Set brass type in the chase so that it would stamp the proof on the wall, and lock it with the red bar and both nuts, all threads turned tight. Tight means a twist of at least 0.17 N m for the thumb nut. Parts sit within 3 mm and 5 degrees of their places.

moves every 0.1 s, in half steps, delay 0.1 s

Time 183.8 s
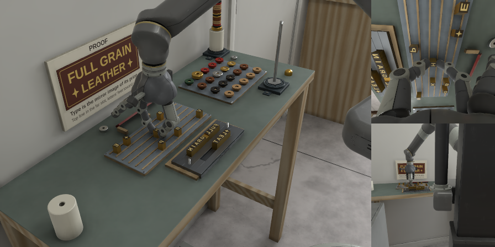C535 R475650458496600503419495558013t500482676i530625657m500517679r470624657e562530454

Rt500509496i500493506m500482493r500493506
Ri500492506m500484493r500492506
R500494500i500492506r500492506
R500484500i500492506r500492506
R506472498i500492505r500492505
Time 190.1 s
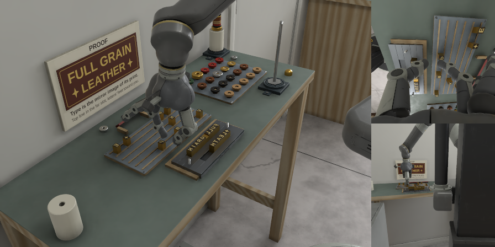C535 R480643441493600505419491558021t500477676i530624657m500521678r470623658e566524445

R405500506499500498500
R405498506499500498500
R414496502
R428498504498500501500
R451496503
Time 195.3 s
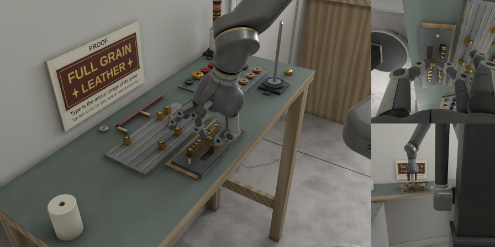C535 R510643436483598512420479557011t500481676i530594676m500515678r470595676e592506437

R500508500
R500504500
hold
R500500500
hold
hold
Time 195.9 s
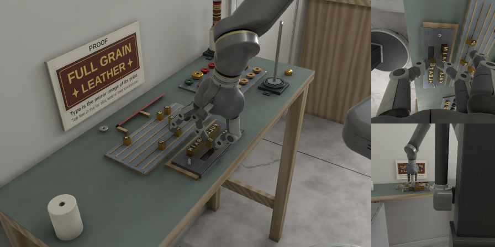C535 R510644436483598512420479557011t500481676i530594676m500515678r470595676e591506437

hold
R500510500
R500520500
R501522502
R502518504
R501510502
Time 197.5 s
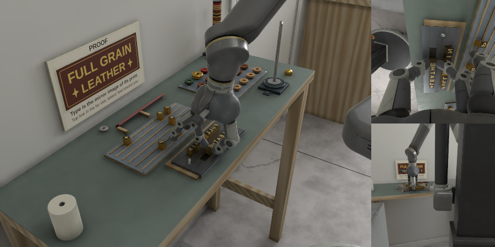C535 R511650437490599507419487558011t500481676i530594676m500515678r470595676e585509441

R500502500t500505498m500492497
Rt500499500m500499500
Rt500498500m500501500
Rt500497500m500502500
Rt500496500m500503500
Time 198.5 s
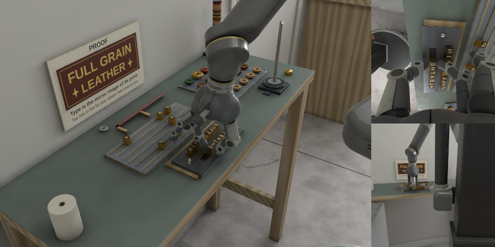C535 R511649437490599507419487558019t500477675i530594676m500519678r470595676e586509441

R500480500t500499500
R500476500t500501500i500507497r500507497
R499476503i500516491r500517491
R493482509i500517491m500499500r500522486
R480488524499500498500i500516490r500519487
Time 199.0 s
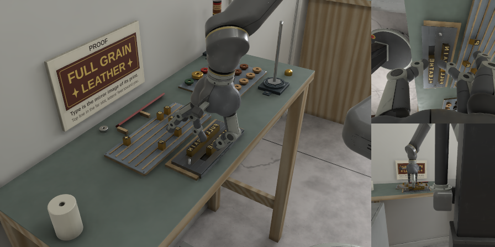C535 R510644438489599507419487558021t500477676i530607669m500521678r470610669e589508441

R461494541498500496500i500513491r500513490
R445500556496500495500i500512491r500508494
R439502565495502493500i500509493r500504496
R440500564496502495500r500502498
R446496558497500497500r500501499
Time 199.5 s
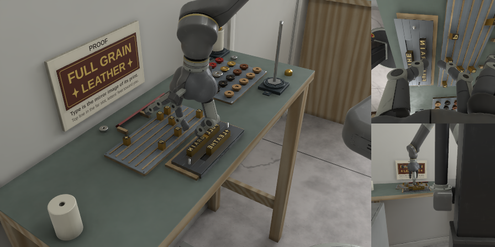C535 R496643452494600504419493559020t500477676i530624657m500520678r470623658e579515450

R460496543
R476498525499500498500
R489502511
R497506503
R500508500
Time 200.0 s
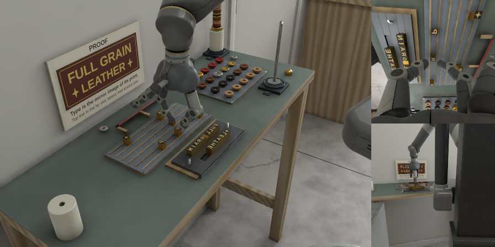C535 R490643459496600503419495559020t500477676i530625657m500520678r470624657e574519453

hold
R502502499
hold
hold
hold
R500514500500502500500
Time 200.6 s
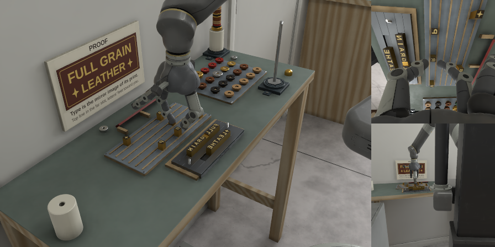C535 R490644459496600503419495559020t500477676i530625657m500520678r470624657e574519453

R500528500500504500500
R498528501500504500500
R500520500
R502512499
R500506500
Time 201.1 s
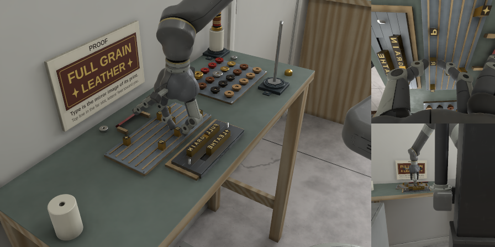C535 R490650459496600503421495561020t500477676i530625657m500520678r470624657e571521454

hold
hold
hold
Rt500505500m500494500
hold
Rm500494500
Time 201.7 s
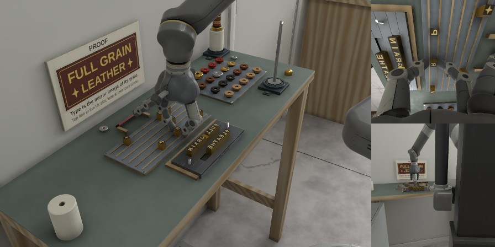C535 R489650459496600503421495561014t500480676i530625657m500517679r470624657e571521454

Rt500501500m500498499
Rt500503499i500499501m500492497r500498502
Rt500507497i500495504m500487494r500493506
Rt500509496i500491508m500484493r500493506
Rm500485494r500492506
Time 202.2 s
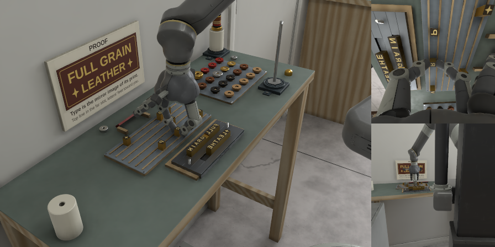C535 R489650459496600503421495561011t500481675i530620661m500515678r470619662e571521454

R502494499t500509497i500492506r500492506
R502484499i500492506m500485494r500492506
R503472497501500502500i500492505r500492505
R507464491i500492505r500492505
R520466474503498503500r500492505
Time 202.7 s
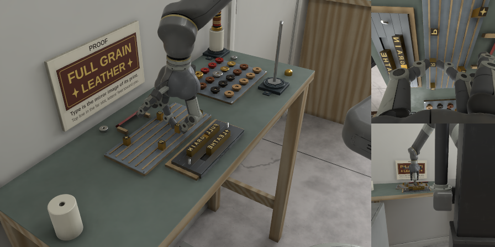C535 R490645458495600503421494561011t500481675i530607670m500515678r470607670e574519452

R536478452505498507500i500494504r500492505
R548490434506498508500
R555496425508498509500
R553500425508498509500i500499500r500499500
R550500433506498508500
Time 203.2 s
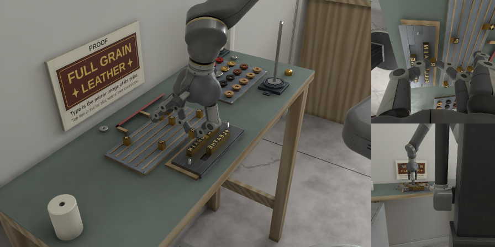C535 R503642441486599510420483558011t500481675i530601674m500515678r470599675e586509441

R538500451505498507500
R522500471i500498501r500497501
R509504485i500496502
R502508495500500500500
R500508500r500497501
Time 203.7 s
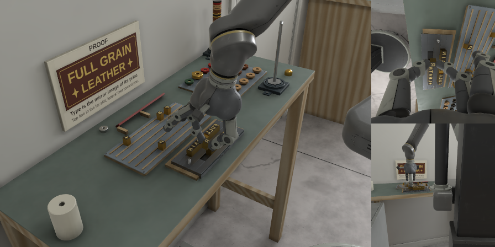C535 R508643433483598512421479557011t500481675i530599675m500515678r470597676e590507436

R501504502
R501502502
hold
Ri500498500
hold
R500500500i500498501
R500506500
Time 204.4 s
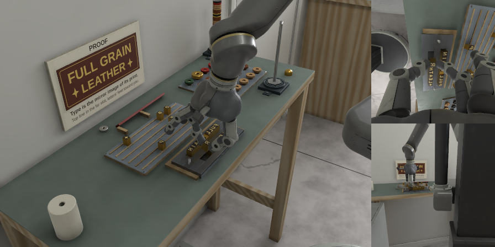C535 R508644433483598512421479557011t500481675i530596676m500515678r470594676e590507436

R502516499
R503520501
R501520502501502502500
R501514502
R502510499500500500500
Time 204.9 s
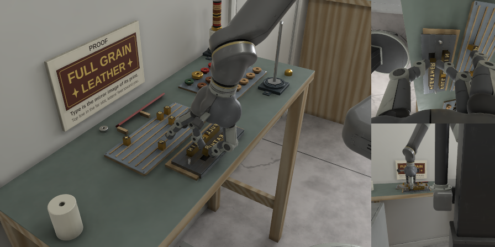C535 R508648434483598512421479558011t500481675i530595676m500515678r470594676e587508436

hold
R504502498
R503502501497500497500
R502502504495500493500
R499504507494500492500
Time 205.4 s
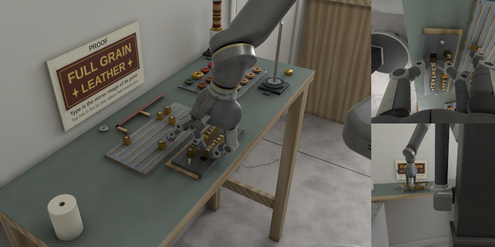C535 R509649434485598510421482558011t500482675i530595676m500515678r470594676e586509437

R498504505494500492500
hold
hold
hold
Rt500504498m500492497
Rt500499500m500499500
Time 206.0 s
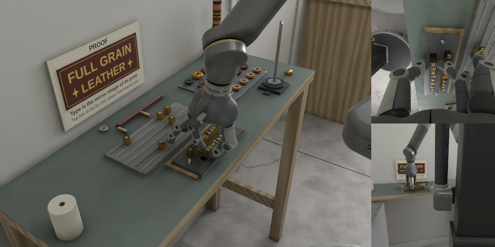C535 R509650434489599508420486558011t500482675i530595676m500516678r470594676e584510439

Rt500498500m500501500
Rt500497500m500502499
Rt500496500m500502499
hold
Rt500496501m500502500
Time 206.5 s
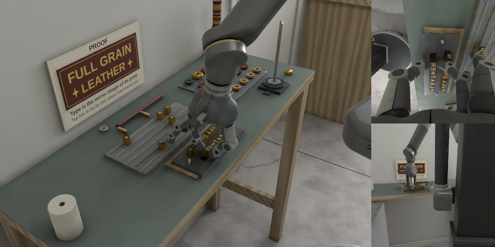C535 R509650434489599508420486558015t500480675i530595676m500518678r470594676e584510439

hold
R500498500m500502501
R500488500t500496501m500502501
R500480500t500497501m500502501
R500474500t500500501i500507497r500507497
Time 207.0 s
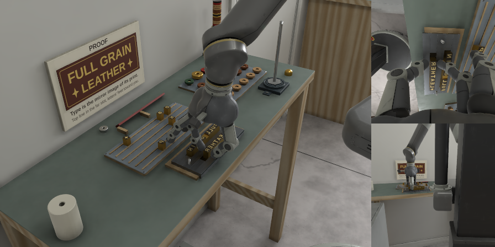C535 R509648434489599508420486558020t500477675i530595676m500520678r470594676e586509439

R494476502t500501500i500517491r500516491
R487480505i500517490r500517491
R470488511499500498500i500513492r500516490
R442496518498500496500r500514490
R419500524497500497500i500512490r500512491
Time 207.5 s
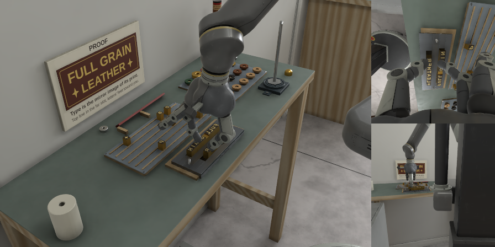C535 R504643436490599508420487558020t500477676i530613667m500521678r470614666e583511441

R406500529497500497500i500511491e437546531
R402498531497500497500r500504496
R403500532
R402500531499498498500i500501499r500501499
R401500529498498496500r500503497
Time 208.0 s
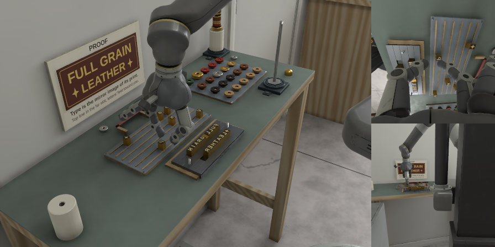C535 R478643443493600505419492558020t500477676i530625657m500521678r470620661e565525447

R408498528r500503497
R418498528498500501500r500505496
R439496519498500501500i500502498
R463496511r500505496
R482500503r500504497
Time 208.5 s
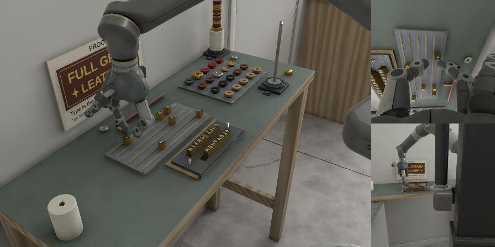C535 R457643450496600503419495558020t500477676i530623659m500521678r470623659e552541449

R494506500i500503497r500502498
R498508501
hold
hold
R503500501
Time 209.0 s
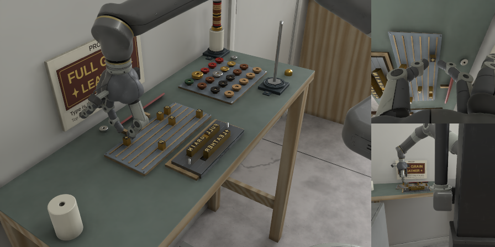C535 R455644450496600503419494558020t500477676i530622659m500521678r470623659e552542449

hold
R500500500
hold
R500506500
R501520502500498500500
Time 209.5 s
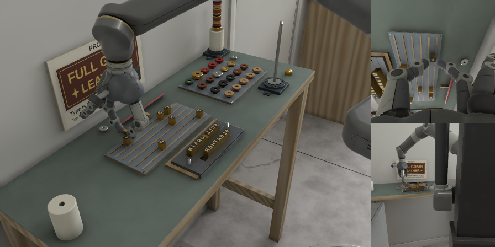C535 R455645450495600503419494558020t500477676i530622659m500521678r470623659e552542449

R501528502
R500524500
R502516499
R502510499
hold
